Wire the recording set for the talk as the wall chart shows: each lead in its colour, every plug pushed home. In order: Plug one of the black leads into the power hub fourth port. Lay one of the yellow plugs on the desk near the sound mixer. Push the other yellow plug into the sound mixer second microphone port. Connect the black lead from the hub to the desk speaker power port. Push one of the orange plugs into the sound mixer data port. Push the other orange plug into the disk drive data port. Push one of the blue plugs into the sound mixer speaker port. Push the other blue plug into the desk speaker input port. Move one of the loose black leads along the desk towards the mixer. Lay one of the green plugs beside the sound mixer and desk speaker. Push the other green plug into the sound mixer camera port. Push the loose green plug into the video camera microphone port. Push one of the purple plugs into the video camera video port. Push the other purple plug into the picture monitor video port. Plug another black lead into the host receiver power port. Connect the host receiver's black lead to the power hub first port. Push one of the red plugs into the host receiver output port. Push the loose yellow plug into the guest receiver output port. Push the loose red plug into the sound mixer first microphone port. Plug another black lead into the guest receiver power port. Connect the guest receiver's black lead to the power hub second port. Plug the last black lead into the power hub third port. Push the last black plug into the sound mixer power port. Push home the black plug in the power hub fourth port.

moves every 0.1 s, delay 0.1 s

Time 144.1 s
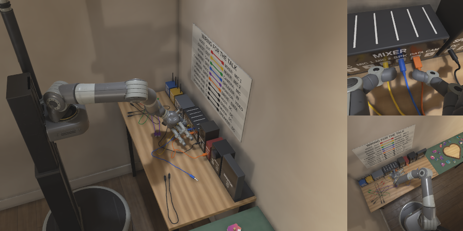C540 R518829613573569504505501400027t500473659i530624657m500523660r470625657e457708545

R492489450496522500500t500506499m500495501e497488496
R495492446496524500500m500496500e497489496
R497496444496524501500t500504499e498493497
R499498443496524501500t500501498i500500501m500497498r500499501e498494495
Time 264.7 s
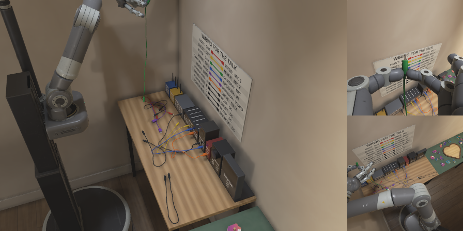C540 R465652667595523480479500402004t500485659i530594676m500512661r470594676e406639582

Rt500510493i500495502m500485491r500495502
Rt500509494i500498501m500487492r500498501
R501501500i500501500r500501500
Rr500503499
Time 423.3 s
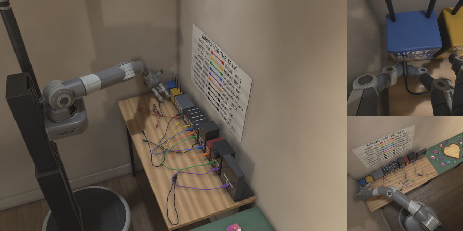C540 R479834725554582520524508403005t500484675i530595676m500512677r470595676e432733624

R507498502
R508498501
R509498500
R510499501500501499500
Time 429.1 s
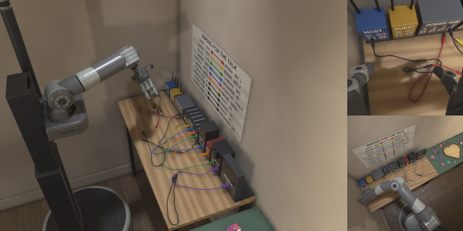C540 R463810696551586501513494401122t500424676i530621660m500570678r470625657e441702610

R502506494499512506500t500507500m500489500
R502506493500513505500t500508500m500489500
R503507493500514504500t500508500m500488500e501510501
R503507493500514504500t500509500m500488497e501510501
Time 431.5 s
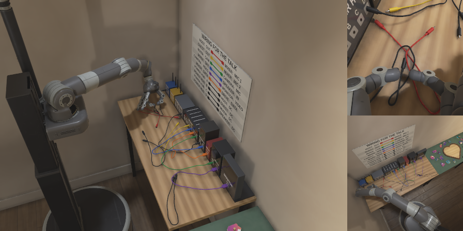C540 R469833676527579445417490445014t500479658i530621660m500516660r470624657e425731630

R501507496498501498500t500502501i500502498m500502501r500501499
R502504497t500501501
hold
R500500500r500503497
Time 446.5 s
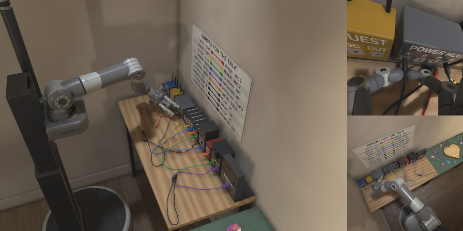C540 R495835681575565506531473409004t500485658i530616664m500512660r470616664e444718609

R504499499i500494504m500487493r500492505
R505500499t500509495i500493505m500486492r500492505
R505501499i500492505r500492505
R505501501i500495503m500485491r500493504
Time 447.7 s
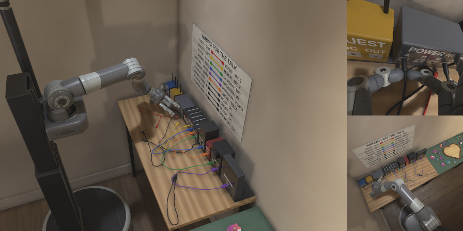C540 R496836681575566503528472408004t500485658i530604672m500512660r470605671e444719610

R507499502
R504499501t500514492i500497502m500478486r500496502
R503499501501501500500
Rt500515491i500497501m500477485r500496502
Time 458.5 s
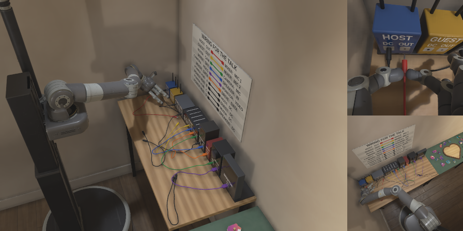C540 R476834714567573513529491405004t500485659i530594677m500512661r470594676e437752612

Rt500510493i500497501m500486492r500495502
R501500500t500509493i500498500m500488493r500497501
R505501500503499501500t500509494r500501500
R509503501505497502500i500502499r500503499
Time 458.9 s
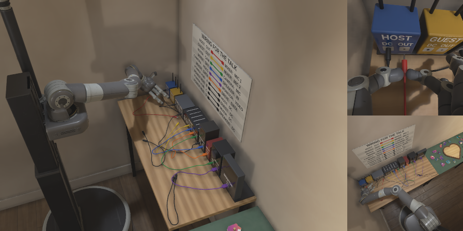C540 R476834715567573515529493405004t500485659i530591677m500512661r470591677e437752611

R509502501504498502500t500510493m500486492
R506500502t500510494i500502499m500484491r500501499
R505500502t500509495m500486492
R506500502
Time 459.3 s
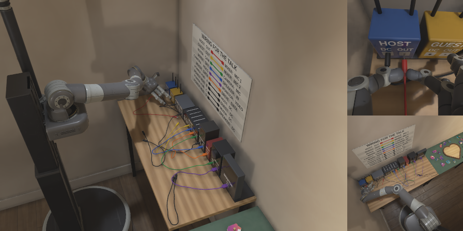C540 R479835716565574518531496405004t500485659i530593677m500512661r470593676e439752609

Ri500501500r500501500
hold
Rt500511494m500483490
Rt500513492m500481488
R502500500501500500500t500515491m500477485
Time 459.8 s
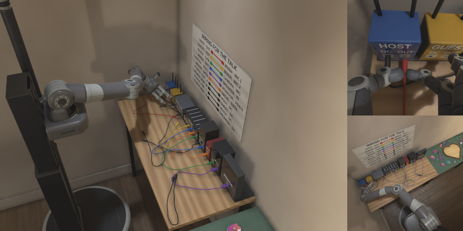C540 R480834716565574519531496405004t500485659i530595676m500512661r470595676e438752609

R504500500503501501500t500517489m500475483
R505499500505502501500t500518488m500472481
R506498500
R507499501501501500500
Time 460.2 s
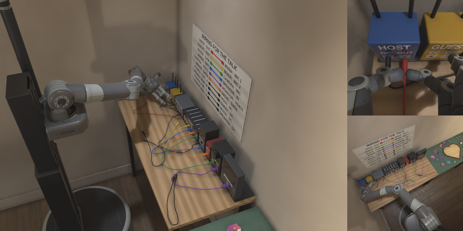C540 R481834716564574521530501405004t500485659i530595676m500512661r470595676e439752608

R506500500m500472480
R507500499
R507500500
R507500501
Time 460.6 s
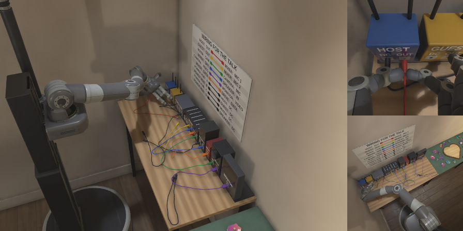C540 R482834716564574521529502404004t500485659i530595676m500512661r470595676e439752608

R507500502
R507499502
R508498501
R509498500
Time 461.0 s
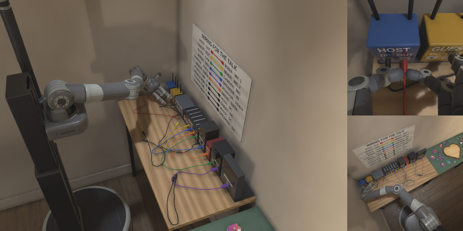C540 R482834717564574521529502404004t500485659i530595676m500512661r470595676e439752609

R510499500500501499500
R511500500500503499500
R512500501500503499500
R511500502500503500500
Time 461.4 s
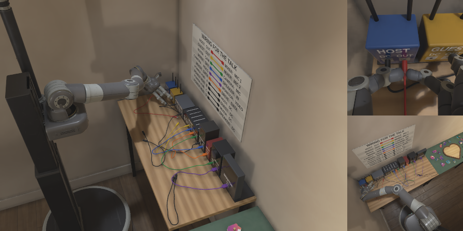C540 R482834717565574519527502404004t500485659i530595676m500512661r470595676e438752610

R508500501
R504500500
R504500499
hold
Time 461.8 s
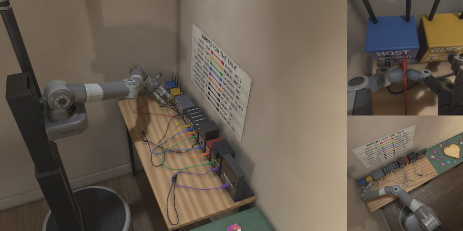C540 R483834717565574518525502403004t500485659i530595676m500512662r470595676e438752611

hold
R502500498
R500500497500499499500e502504495
R501500497
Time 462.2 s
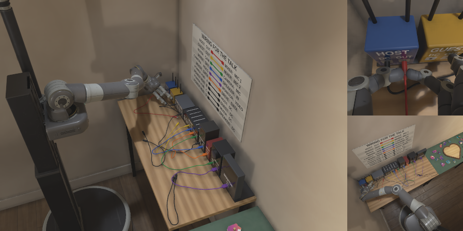C540 R483834717565574518525502403004t500485659i530594677m500512662r470595676e438752610

R503499498
R505499498
R506500497
R506501498
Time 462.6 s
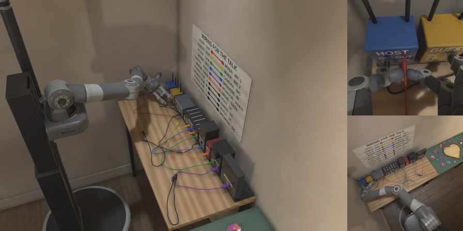C540 R483834717565573519526502403004t500485659i530594677m500512662r470595676e438753609

R506502500
R506501501
R506499501
R507499500
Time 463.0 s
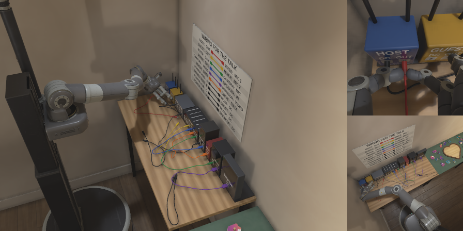C540 R483834717565573519525502403004t500485659i530595676m500512662r470595676e438753610

R508499499
R509499498500501500500
R510500498499502500500
R511501500499502499500
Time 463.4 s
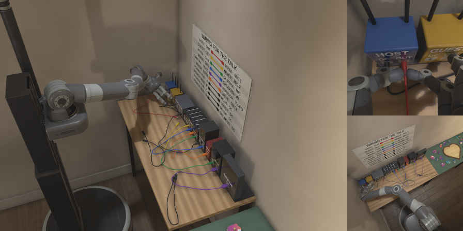C540 R483834717565574518524503403004t500485659i530594677m500512662r470595676e438753610

R511501501500502499500
R508500500
R504500499
hold
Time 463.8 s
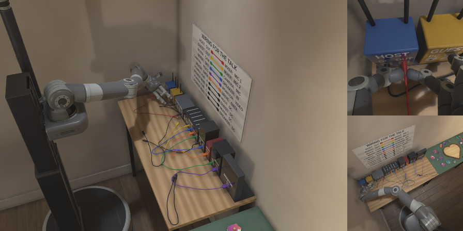C540 R484834717566574516521502402004t500486658i530595676m500512662r470595676e436753612

hold
R502500499
R500500500500500500500t500518489
Rt500513492i500506497m500478484r500508496
Rt500502497i500519490m500493493r500517491
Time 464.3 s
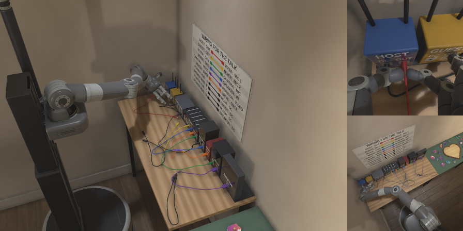C540 R483834717566573516521502402003t500486658i530594676m500512663r470595676e436753612

Rt500495500i500520488m500504497r500527483
Rt500493500i500521485m500506497r500523484
Rt500493500i500513490m500507499r500513490
Rt500496500i500510492m500504500r500505495
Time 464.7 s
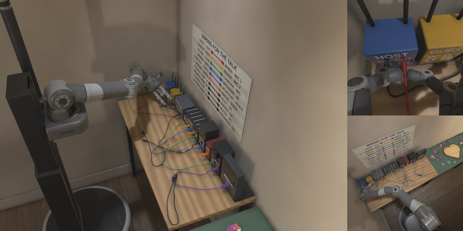C540 R484834717566573516521502402011t500482658i530618663m500516659r470622660e436753612

Rt500497500m500501501
Rr500501499
hold
Rt500499501
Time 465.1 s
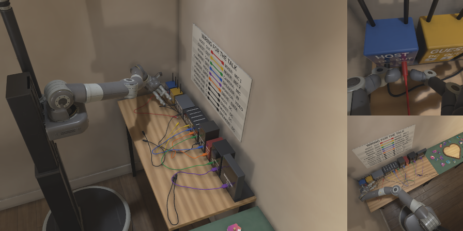C540 R484834717566574516521502402016t500479657i530624657m500519660r470624657e436753612

hold
hold
R498492494499501502500t500500501
R495483487498503505500
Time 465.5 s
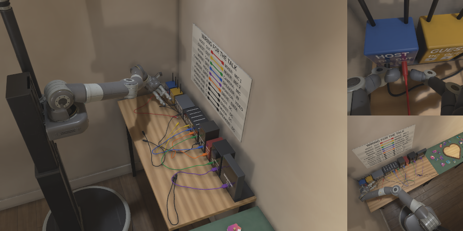C540 R483834717566574516521502402016t500479657i530624657m500518660r470625657e436753612

R492480478496507508500
R488483469495512511500e509495489
R486488460495517512500t500503499i500498501m500495498r500498502e509499487
R486493453495519510500t500503500i500500499m500498500r500500499
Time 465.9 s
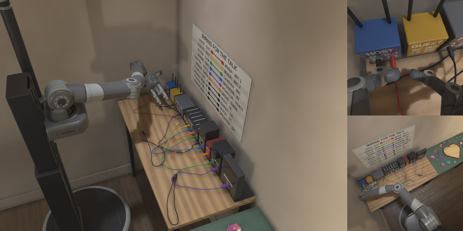C540 R479827708558581507511500401016t500479658i530625657m500518660r470625657e441749607

R488497453495518506500t500504498i500498502m500494497r500498502
R490501456495517502500t500501500i500502499m500501501r500501499
R491504460494516499500e504500492
R492506462494515496500r500503497e502501497
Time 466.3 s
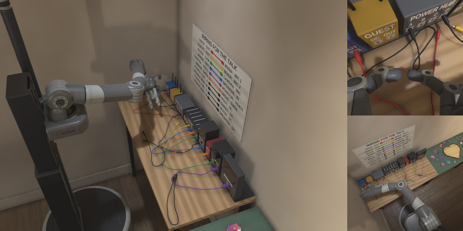C540 R473826687549586488485495401009t500482657i530624657m500514659r470622660e446748598

R493508464493514494500e501497500
R494509465492513492500e499496504
R496511468491512490500r500504497e496498509
R497513471491510489500e495498511
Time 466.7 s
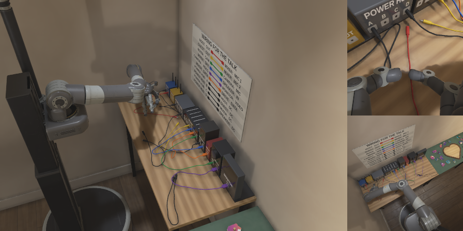C540 R470829671552580471465490407012t500481658i530625657m500516660r470622660e447748596

R500515476493507491500r500502498e495502510
R503517483494505493500e493508508
R502519490
R500519497
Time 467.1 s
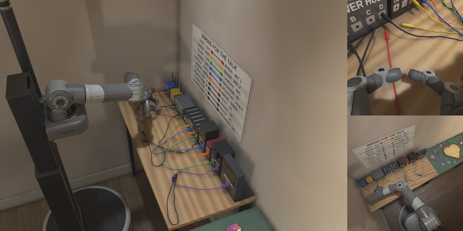C540 R470837659559568456452486413012t500481658i530625657m500516660r470625657e444751600

R500514500
R499509500
R492504498
R484501496500499500500e501500498
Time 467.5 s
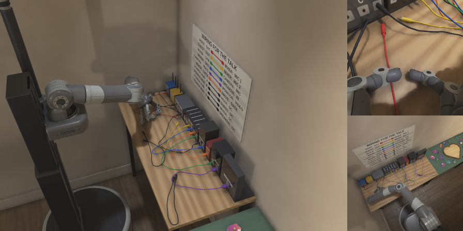C540 R470842659559568456452485414012t500481658i530625657m500516660r470625657e443753601

R477500494500498500500e501500499
R473501493500498500500e501497500
R470500493500498500500e500495504
R468500493e499494506
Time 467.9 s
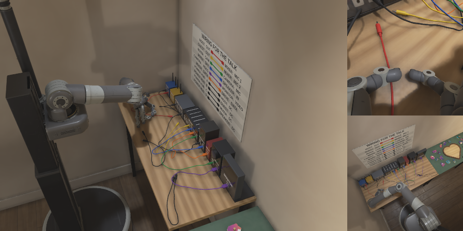C540 R461842657560568458454486412012t500481658i530625657m500516660r470625657e444752601

R467500492499499500500e498494508
R467500492499498500500e497493509
R467500492e496492511
R467500492499499501500e495493512
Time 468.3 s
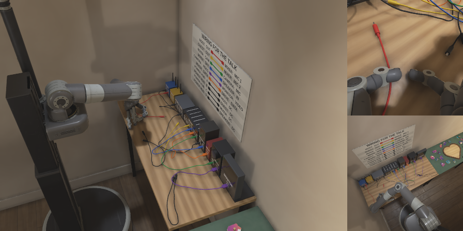C540 R445842653562568460457487411012t500481658i530625657m500516660r470625657e443749605

R470500493499498501500e495494512
R473500493e494495512
R476500494499499500500e494496511
R481499496
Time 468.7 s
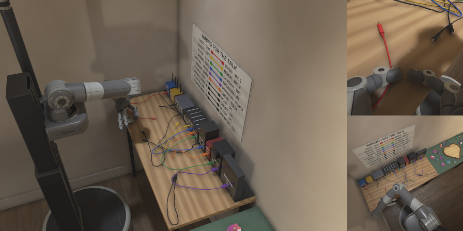C540 R432842650563568461459486410012t500481658i530625657m500516660r470625657e440746609

R490495498
R498488500
R504476501e506481498
R508469503e508476496
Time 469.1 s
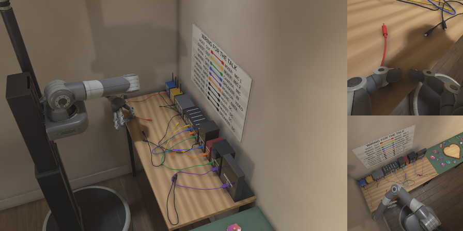C540 R428840649563567461460486410012t500481658i530625657m500516660r470625657e440743612

R506479502500500500500
hold
hold
hold
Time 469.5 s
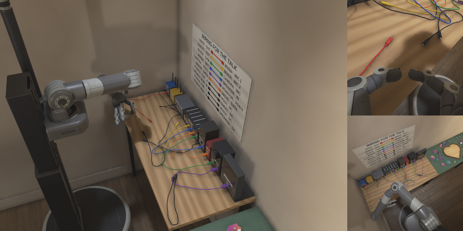C540 R430831650563568462460486409012t500481658i530625657m500516660r470625657e442736610

R504490498501500502500
R509481496502501504500
R521481491503502508500e523497460
R532486487505502512500e528507442
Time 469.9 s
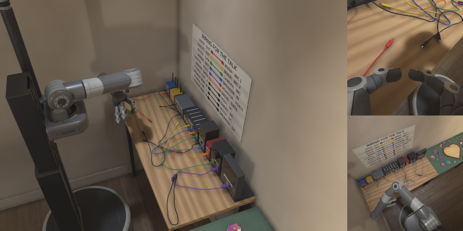C540 R433826649559571463460486409012t500481658i530625657m500516660r470625657e448733602

R541492483506502514500e526506435
R544495481506502514500
R543498481506501513500
R542500481506501512500e505526439
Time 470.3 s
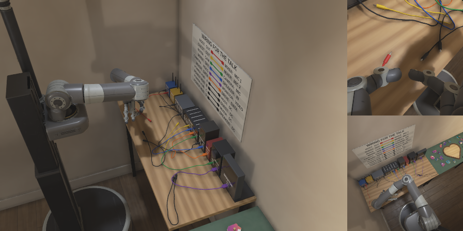C540 R448823643544584467460485410012t500481658i530625657m500516660r470625657e456736580

R541502482505502512500e499529447
R541504482505502511500
R542505482505502511500
R542506481506502511500e492523469
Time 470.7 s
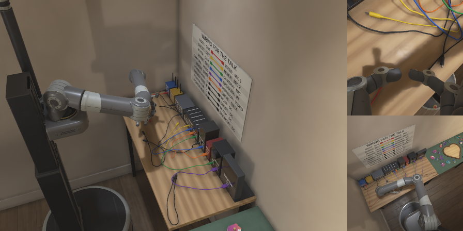C540 R466824635526593473461485409012t500481658i530625657m500516660r470625657e456747556

R543508481506501511500e490525475
R542510481505501511500e494513483
R540512483505502511500e498502491
R536513485505502509500e499502496
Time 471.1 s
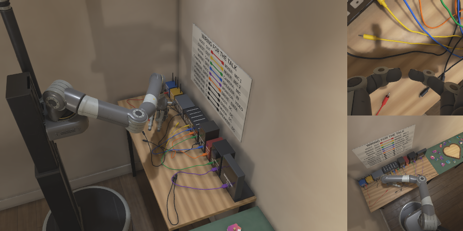C540 R485827627508598480461484409012t500481658i530625657m500516660r470625657e453755546

R528514488503501506500e499501499
R518513492502500502500e501497500
R509508496501500500500e501496499
hold
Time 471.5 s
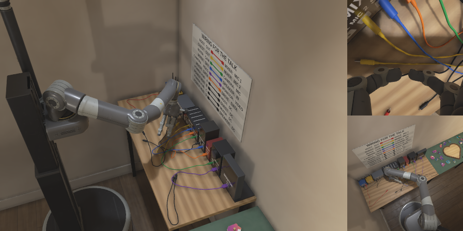C540 R498834621497599485461484409012t500481658i530625657m500516660r470625657e454754545

hold
hold
hold
hold
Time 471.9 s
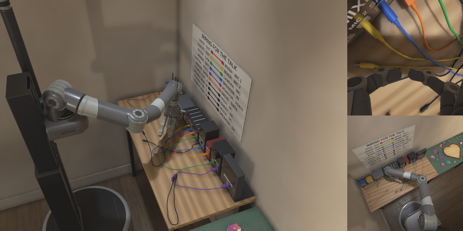C540 R498834621497599485461485409012t500481658i530625657m500516660r470625657e454754545

R500500501
R500499501
hold
hold
hold
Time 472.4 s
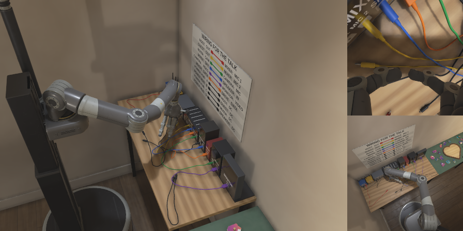C540 R498834621497599485461485409012t500481658i530625657m500516660r470625657e454754545

R499508501
R498516502
R498518501
R500514500
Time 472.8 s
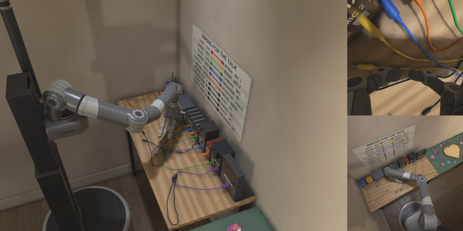C540 R497840622497599485461485409012t500481658i530625657m500516660r470625657e453756547

R500510500e501498501
R499507499e502494499
R497503494500502500500
R495500489500504500500
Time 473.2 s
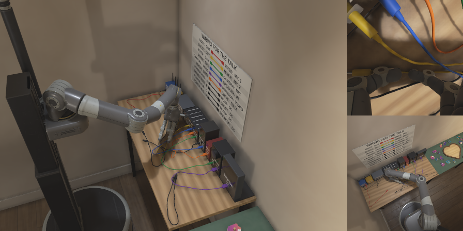C540 R497843622497599485461485409012t500481658i530625657m500516660r470625657e453756547

R491500483500505500500
R489500480500507500500
R488500478500508500500
R488500477500508501500
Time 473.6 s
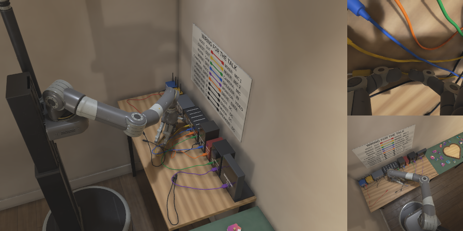C540 R493843614496599485452485413012t500481658i530625657m500516660r470625657e452755539

R489500478500507501500e499488479
R490500481499506501500e499487482
R492500486499505501500e498494487
R495499491500503500500
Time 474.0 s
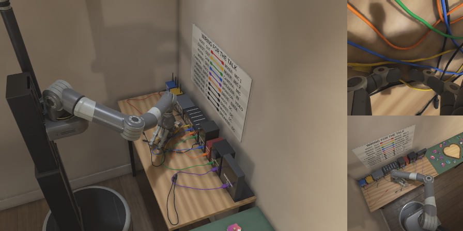C540 R488843605494599486444485419012t500481658i530625657m500516660r470625657e451751529

R498495495500502500500
R499488499
R500481500
R501478500e503486498
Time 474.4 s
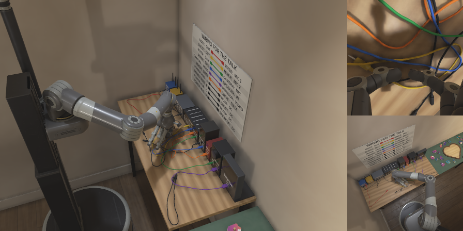C540 R487839603494599486442485420012t500481658i530625657m500516660r470625657e451749525

R500486500
R500495500
hold
hold
